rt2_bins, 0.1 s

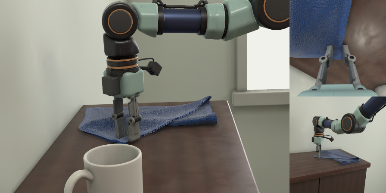R 561 101 18, 0 0 -100, -80 60 0, 24. Base. Camera 432 958 325, 10 -96 -26, -99 -9 -6

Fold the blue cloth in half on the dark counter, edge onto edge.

0 130 127 128 128 127 128 217 128 128 128
